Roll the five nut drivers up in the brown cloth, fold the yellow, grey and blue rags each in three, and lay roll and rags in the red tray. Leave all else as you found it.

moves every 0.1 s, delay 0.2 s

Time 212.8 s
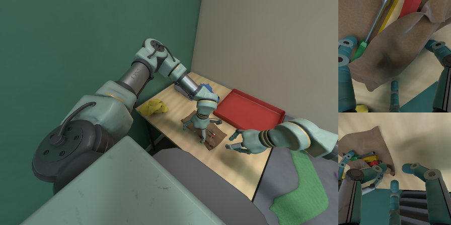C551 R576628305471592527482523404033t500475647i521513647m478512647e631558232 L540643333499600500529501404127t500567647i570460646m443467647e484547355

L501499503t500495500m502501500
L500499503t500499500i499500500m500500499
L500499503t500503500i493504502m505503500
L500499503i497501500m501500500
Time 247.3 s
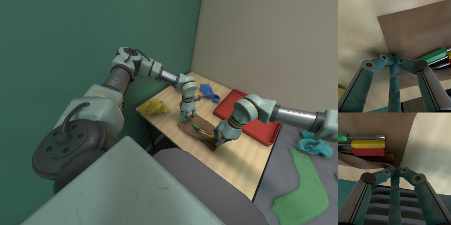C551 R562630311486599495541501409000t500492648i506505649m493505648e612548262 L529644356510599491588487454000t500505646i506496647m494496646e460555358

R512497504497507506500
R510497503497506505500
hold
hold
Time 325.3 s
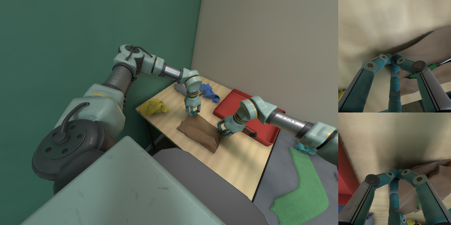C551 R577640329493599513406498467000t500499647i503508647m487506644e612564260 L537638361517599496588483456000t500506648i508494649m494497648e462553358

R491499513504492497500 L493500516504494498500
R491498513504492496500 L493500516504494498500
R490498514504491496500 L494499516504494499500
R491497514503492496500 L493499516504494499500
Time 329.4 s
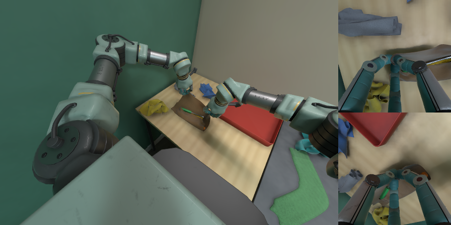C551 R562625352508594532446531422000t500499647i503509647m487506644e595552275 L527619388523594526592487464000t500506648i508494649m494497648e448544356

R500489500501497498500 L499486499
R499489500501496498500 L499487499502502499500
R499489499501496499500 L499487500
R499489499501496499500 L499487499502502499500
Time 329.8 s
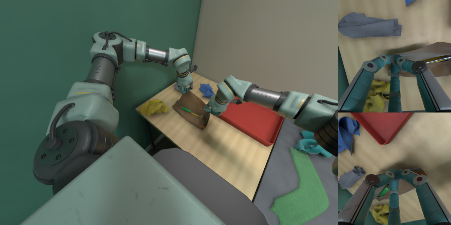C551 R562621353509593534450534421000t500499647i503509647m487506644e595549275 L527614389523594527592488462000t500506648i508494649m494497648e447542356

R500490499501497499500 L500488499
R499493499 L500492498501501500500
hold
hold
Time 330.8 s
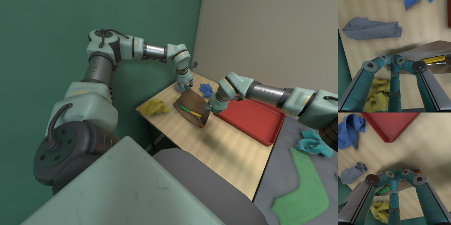C551 R562618353509593536454536419000t500499647i503509647m487506644e595547275 L527610389525593528591488460000t500506648i508494649m494497648e445540355

R502493500 L502492500
R502492500501500500500 L501492500501500499500
R501492500501499500500 L501492500
R501492500502499499500 L501491501
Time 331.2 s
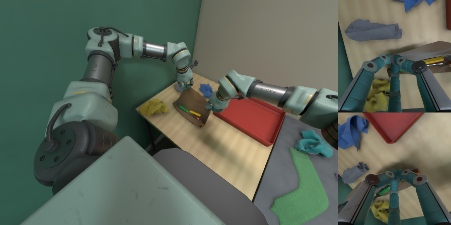C551 R562616354509593537455537419000t500499647i503509647m487506644e595546275 L527608390526592529591487459000t500506648i508494649m494497648e445539355

R501492500 L502491500501500499500
R502493500 L502492500
R502492500501499500500 L501492500
R502492500 L501492501501500500500
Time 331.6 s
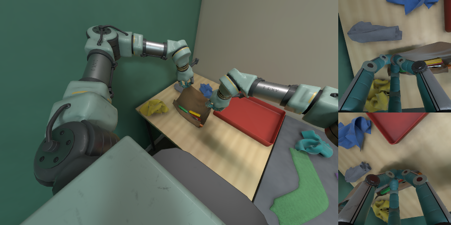C551 R563614354510592538456539419000t500499647i503509647m487506644e596544274 L528606390527592529590487459000t500506648i508494649m494497648e445538355

R501492500501499500500 L501492500501500499500
R501493500501499499500 L502492500
R502493500 L501492500501500499500
R502492500501499499500 L501492500
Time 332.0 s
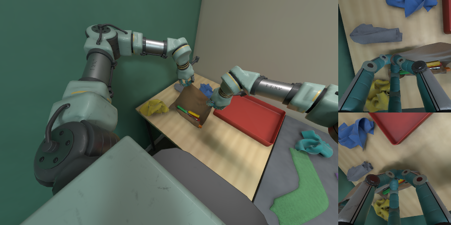C551 R563611355509592539457539419000t500499647i503509647m487506644e596543274 L528604391527591530590486459000t500506648i508494649m494497648e445537355

R502492500 L501492500502500499500
R501492500502500500500 L502491500
R501492500 L502491500
R501492499501499499500 L502491500
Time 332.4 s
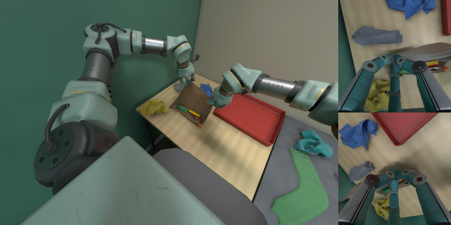C551 R564609356510591540458540419000t500499647i503509647m487506644e596542274 L528602392528591531590486459000t500506648i508494649m494497648e445536355

R502492500501499499500 L501492500501500499500
R502493500501499499500 L501492500
R501493500 L501493500
R501495499 L501494499
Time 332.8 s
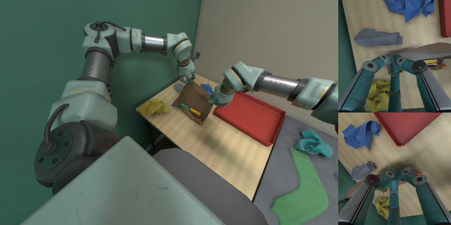C551 R564607356510590542459542419000t500499647i503509647m487506644e596540273 L529599392529590532590486459000t500506648i508494649m494497648e445535354

L501496499
hold
hold
hold
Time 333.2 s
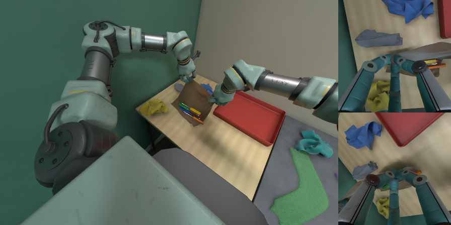C551 R565606357510590542460542419000t500499647i503509647m487506644e596540273 L529598393529590532590485459000t500506648i508494649m494497648e445535354

R500498498
hold
R500496498 L500496498
R501494499501500500500 L500494498
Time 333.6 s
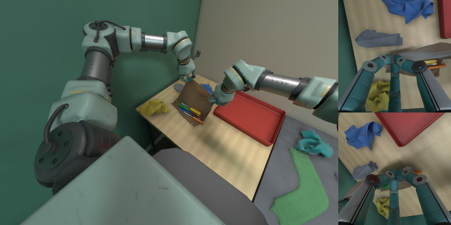C551 R565606357510590542459542419000t500499647i503509647m487506644e596540273 L529598393529590532590485459000t500506648i508494649m494497648e445535354

R501492499 L500492499501500500500
R501491499 L501492499
R500491499 L501492499
R501492499 L501492499
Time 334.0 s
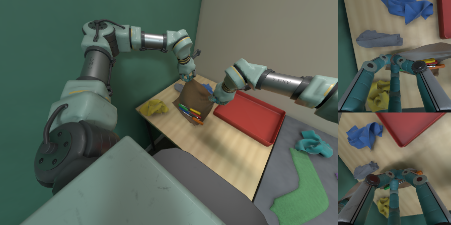C551 R565604357510590543460543419000t500499647i503509647m487506644e597539273 L529596393529590533590486459000t500506648i508494649m494497648e444534354

R501492499 L500492499
R501492499 L500492499
R501491499501500500500 L500492499
R500491499 L501491499501500499500
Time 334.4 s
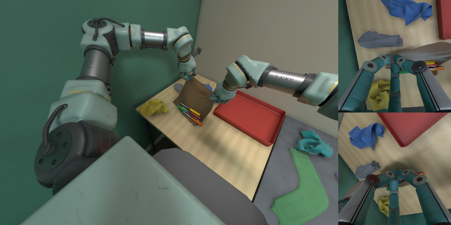C551 R565602357510590543460543419000t500499647i503509647m487506644e596538273 L530594393529590533590486459000t500506648i508494649m494497648e445533354

R500491499 L501491499
R501492499 L501491499
R501492499 L500492499
R501492499 L501492499
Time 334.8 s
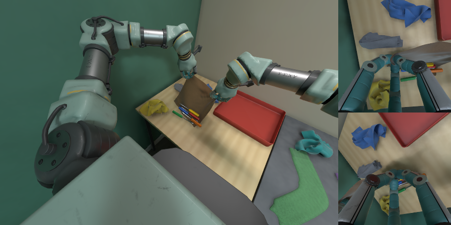C551 R565599357510589543460544420000t500499647i503509647m487506644e596536272 L530592393530589534590485459000t500506648i508494649m494497648e444532354

R501492499 L501492499
R501492499501500499500 L501492499
R501492499 L500492498
R500491499 L500492498
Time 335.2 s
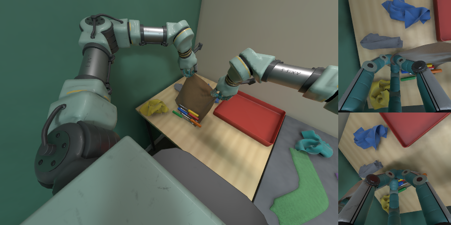C551 R566597358510590543459544420000t500499647i503509647m487506644e596535272 L530589394530589534590485459000t500506648i508494649m494497648e445531354

R500491499 L500492499
R501491499 L501492499
R501492499 L501492499501500499500
R501492499 L501492499
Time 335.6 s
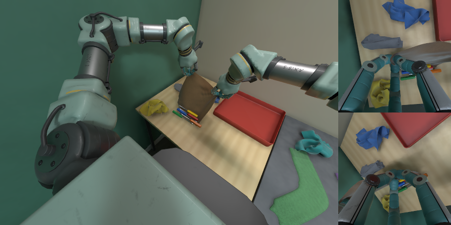C551 R566594358511589544460545420000t500499647i503509647m487506644e596533272 L530587394530589534590485459000t500506648i508494649m494497648e445530353

R501492498 L500492499
R501492498501500500500 L500492499
R501492499 L501492499
R501491499 L501492499
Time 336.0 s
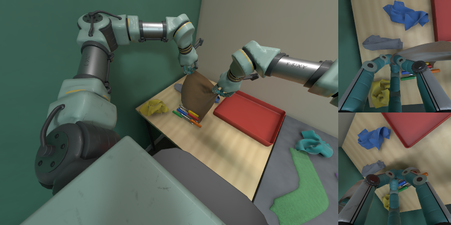C551 R566592358511589544460545420000t500499647i503509647m487506644e596532272 L530585394531589534590485459000t500506648i508494649m494497648e445530353

R501491499 L501491499
R501491499 L501491499
R501492499 L501491499
R500492499 L501492499
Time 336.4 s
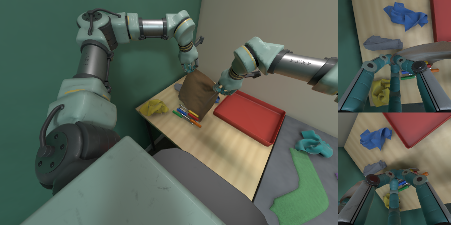C551 R566589359511589545460545420000t500499647i503509647m487506644e596530271 L531582395531589534590485459000t500506648i508494649m494497648e445529353

R500492499501500500500 L501492499501500500500
R500492499 L501492498
R501492499 L500492498
R501493499 L500493498
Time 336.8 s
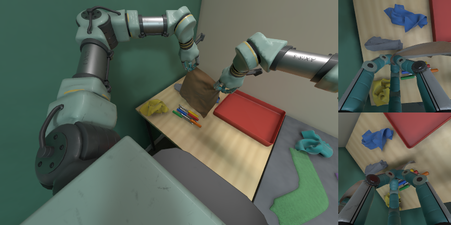C551 R566587359511589545460546421000t500499647i503509647m487506644e596529271 L531580395531588535590485458000t500506648i508494649m494497648e445527353

L500495499
R500497498
hold
hold
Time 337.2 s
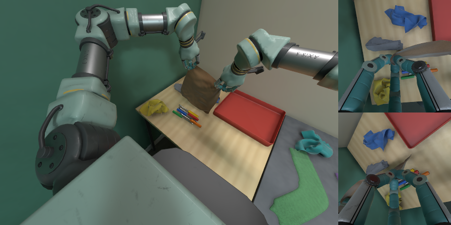C551 R567585359511588545460546421000t500499647i503509647m487506644e595528271 L531578395531588535590485458000t500506648i508494649m494497648e445527353

hold
hold
L501498498
hold
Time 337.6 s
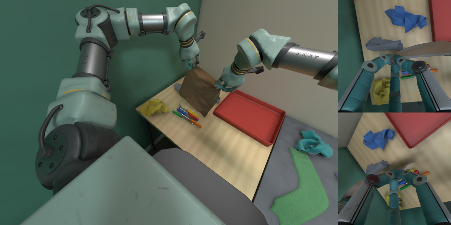C551 R567585359511588545460546421000t500499647i503509647m487506644e595528271 L531578395531588535590485458000t500506648i508494649m494497648e445526353

hold
L500498498
hold
hold
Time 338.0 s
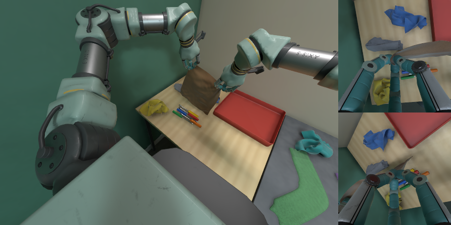C551 R567585359511588545460546421000t500499647i503509647m487506644e595528271 L531578395531588535590485458000t500506648i508494649m494497648e446526353

hold
hold
hold
hold
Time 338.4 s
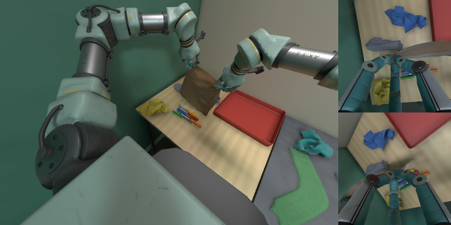C551 R567585359511588545460546421000t500499647i503509647m487506644e595528271 L531578395531588535590485458000t500506648i508494649m494497648e446526353

hold
hold
hold
hold
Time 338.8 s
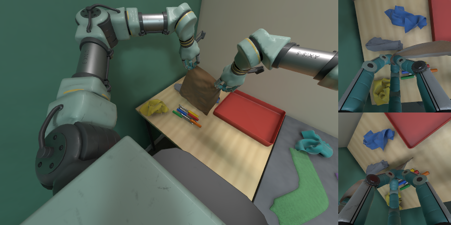C551 R567585359511588545460546421000t500499647i503509647m487506644e595528271 L531578395531588535590485458000t500506648i508494649m494497648e446526353

hold
hold
hold
hold
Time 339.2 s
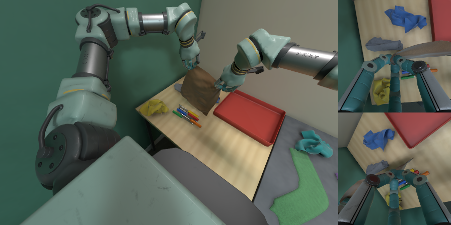C551 R567585359511588545460546421000t500499647i503509647m487506644e595528271 L531578395531588535590485458000t500506648i508494649m494497648e446526353

hold
hold
hold
hold
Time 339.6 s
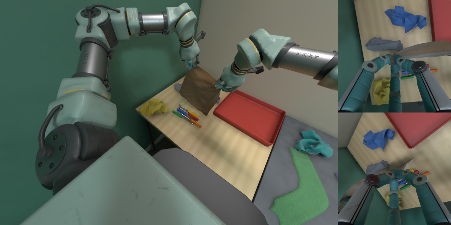C551 R567585359511588545460546421000t500499647i503509647m487506644e595528271 L531578395531588535590485458000t500506648i508494649m494497648e446526353

R502498495 L501498495
R504497492 L503497492
R507496487499501501500 L506496487499500501500
R509495484498502502500 L509495484
R512495479497503502500 L512495479498500502500
R514494476497503502500 L514494475497500502500
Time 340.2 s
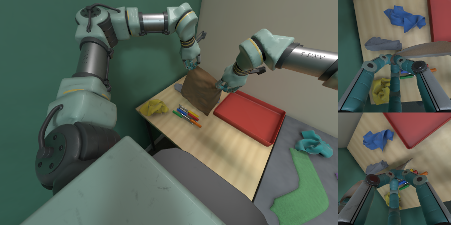C551 R568585357511589545460546421000t500499647i503509647m487506644e597527269 L532578393531589535590485459000t500506648i508494649m494497648e446526352

R516493472497504502500 L516494471497500503500
R518492469496504503500 L518493468497500503500
R519492466496505503500 L519493465497500504500
R518492464495505503500 L518492464496500504500
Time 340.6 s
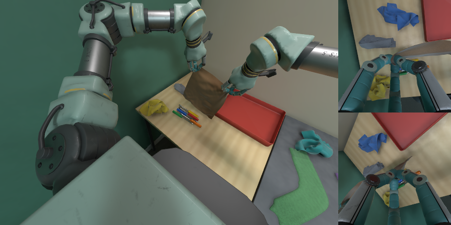C551 R573583350510590542455542421000t500499647i503509647m487506644e603525264 L537576385529590532590486459000t500506648i508494649m494497648e451523352

R516493463495505503500e517491477 L516493463496501504500
R513493462494505503500 L513494462496501504500e521488496
R509495461494505503500 L509495460495501504500e518487495
R504496460494505503500 L504496460495501504500e516489496
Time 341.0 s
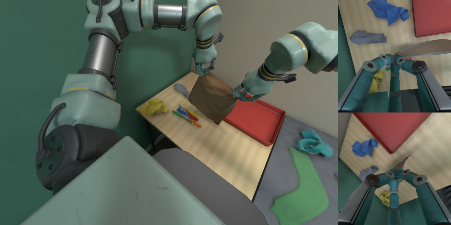C551 R579581338509593536449536422000t500499647i503509647m487506644e610522256 L543574373524593528591489459000t500506648i508494649m494497648e458519352

R500497460494505503500 L500497459495501505500
R497497460493505503500 L497498459495501505500
R495498461493505503500 L495498460495502505500
R493498461493505503500 L494498461495502505500
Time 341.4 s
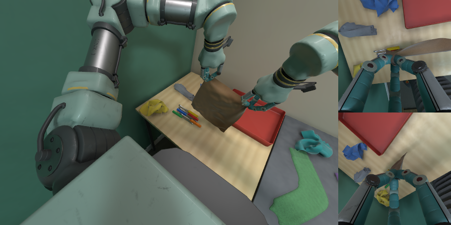C551 R581580324508595529443528423000t500499647i503509647m487506644e615519248 L545574359520595522591491459000t500506648i508494649m494497648e463515350

R492499461493505503500 L493499460495502505500
R492499461493505502500 L493499460495502505500
R493499461493505502500 L492499460495501505500
R493498461493505502500 L493499460495501505500
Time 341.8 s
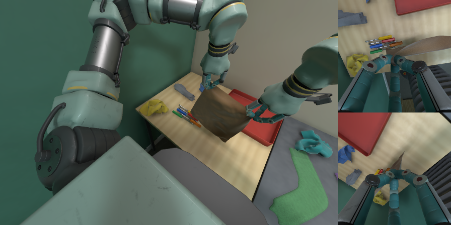C551 R579580310506598520437520424000t500499647i503509647m487506644e618517242 L543574345514598516590494457000t500506648i508494649m494497648e466512349

R493498461493505503500 L493499460495502505500
R493499461493505503500 L493499460495502505500
R492499461494506503500 L492499461495502505500
R491499461494506502500 L492499461495501505500
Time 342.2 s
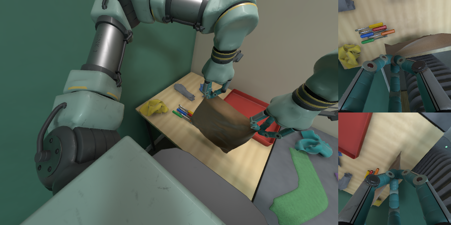C551 R577580296505599512432512427000t500499647i503509647m487506644e621516237 L541574331508599510590497456000t500506648i508494649m494497648e470510348

R489500461494506502500 L490500461495501505500
R487501463494505502500 L487501461496501504500
R484503465496505502500 L483503463497501503500
R481504467497505501500 L480504466498501502500
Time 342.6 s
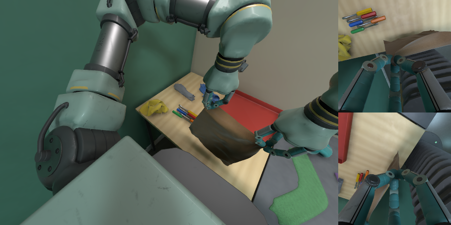C551 R574580282502600504427505432000t500499647i503509647m487506644e623516232 L538574317502600504589500455000t500506648i508494649m494497648e474509347

R478507469498505501500 L478507469498501501500
R477509473499505501500 L477509472
R480514479500504501500 L480515478
R486518486500503500500 L486518485e504508503
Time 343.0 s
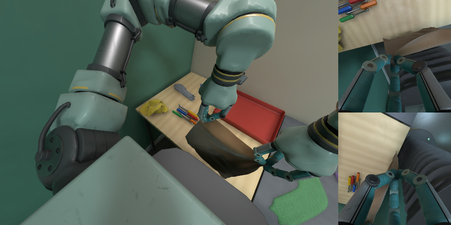C550 R568582270501600500423501437000t500499647i503509647m487506644e624517230 L531576304500600501588501453000t500506648i508494649m494497648e477509347

R493520492 L493520492
R498518497e501510506 L497518497i482512488
R500514499 L500514499
R499509500 L500509500
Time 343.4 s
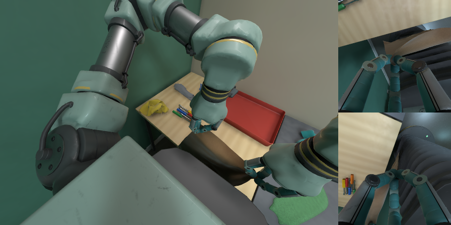C550 R559584266501600500419501441000t500499647i503509647m487506644e621517235 L523578301500600501588501452000t500506648i508494649m494497648e476508350

R499505499
L499501499
hold
hold
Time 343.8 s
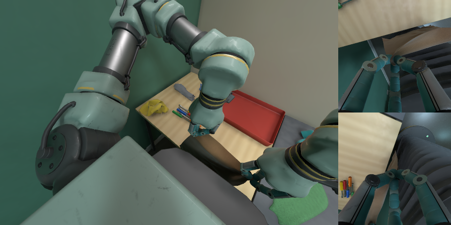C551 R562592264500600500420500440000t500499647i503509647m487506644e625523235 L526586298499600500588501453000t500506648i508494649m494497648e480514349

hold
hold
hold
R498499500 L499499500
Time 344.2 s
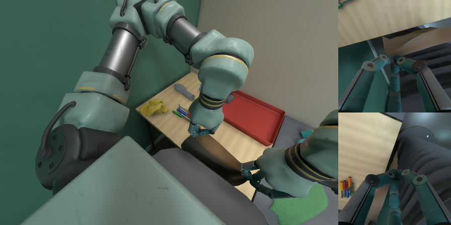C550 R562592264500600500420500440000t500499647i503509647m487506644e625523235 L526586298500600500588501453000t500506648i508494649m494497648e480515349

hold
hold
hold
L499499499
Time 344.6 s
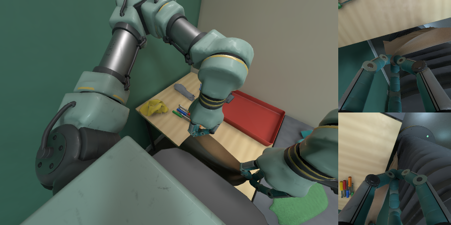C550 R562592264500600500420500440000t500499647i503509647m487506644e625523236 L526586299499600500588501453000t500506648i508494649m494497648e480515349

hold
hold
hold
hold
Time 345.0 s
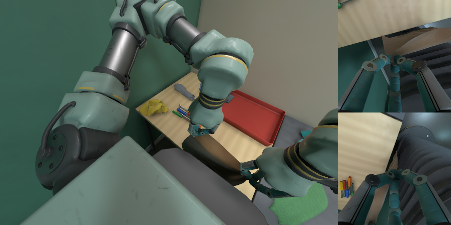C551 R562592264500600500420500440000t500499647i503509647m487506644e625523236 L526586299500600500588501453000t500506648i508494649m494497648e480515349

hold
hold
hold
hold
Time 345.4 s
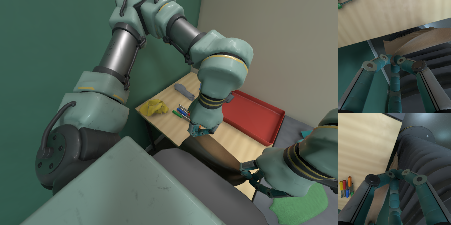C550 R562592264500600500420500440000t500499647i503509647m487506644e625523236 L526586299500600500588501453000t500506648i508494649m494497648e480515349

hold
hold
R502501502500502500500 L502502502
R505504505500503500500 L505505505500499500500
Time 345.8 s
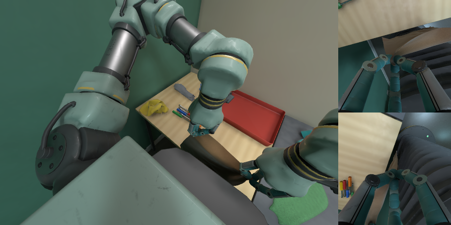C550 R562592264500600500420500440000t500499647i503509647m487506644e625523236 L526586299500600500588501453000t500506648i508494649m494497648e480515349

R509509509500505500500 L509510510500498500500
R511512511500506500500 L513513514
R513513513500507500500 L515515516501498500500
R513513514500507500500 L515516516501498500500
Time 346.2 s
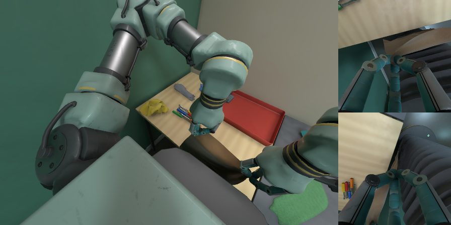C550 R561591268500600500418500443000t500499647i503509647m487506644e622521237 L525585303499600500588501453000t500506648i508494649m494497648e478513352

R514513514500507500500 L515516516
R513514513501507499500 L515516516500498499500
R513514514501507499500 L515516516500498499500
R513515514500507500500 L514516515500497499500
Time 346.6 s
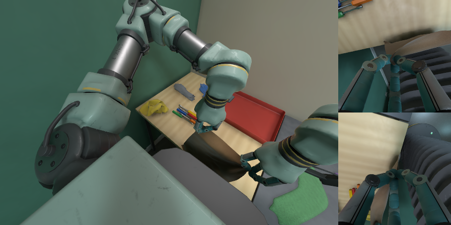C551 R569599271500600499414500450000t500499647i503509647m487506644e627529234 L533594307499600501590501456000t500506648i508494649m494497648e482520350

R514515514500507500500 L514517515500497500500
R514516513500507500500 L514517515500497500500
R513517513501506499500 L514518515501497500500
R513517514501506500500 L514518515
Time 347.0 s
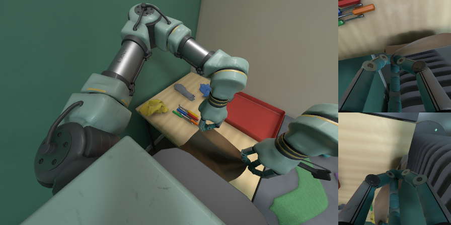C551 R574605277500600499409500458000t500499647i503509647m487506644e628533234 L539601313500600500591501459000t500506648i508494649m494497648e483525352

R513517514501507500500 L513518515501497500500
R513516514500507500500 L514517515500497499500
R513516513500507500500 L514518515500497499500
R513516514500506499500 L514518515500498499500
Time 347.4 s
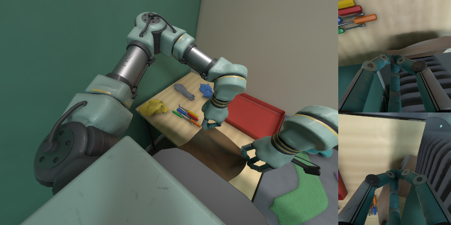C551 R579611282500600500406500465000t500499647i503509647m487506644e629538235 L544608318499600501593501462000t500506648i508494649m494497648e486530352

R513517514500507499500 L513518515500497500500
R513516514501507500500 L514517515500497500500
R513516514501507500500 L514518515500497500500
R514516513501506500500 L514518515501497500500
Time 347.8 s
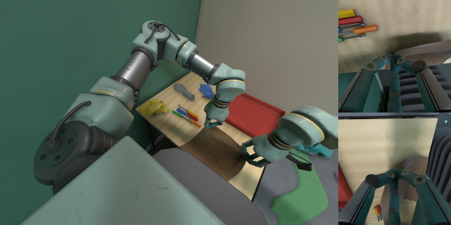C551 R584618287500600499404500473000t500499647i503509647m487506644e628542236 L549615324499600500594501465000t500506648i508494649m494497648e489535353

R513516514500506499500 L514518514
R513517514500507500500 L514517515501497499500
R513516514500507500500 L513517515500497499500
R513517513500507500500 L513518515500497499500
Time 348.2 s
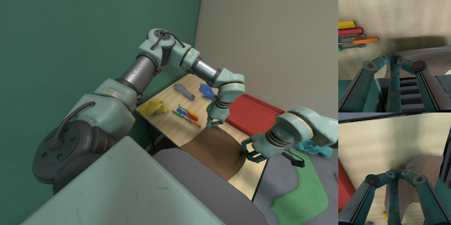C551 R589624292500600500402500481000t500499647i503509647m487506644e628547237 L554622330499600501595501469000t500506648i508494649m494497648e492540352

R513516513501506499500 L513518515500497500500
R512516513501506499500e496509508 L513517514
R511512511501505500500 L511513512500498500500
R508508508500504500500 L508509508
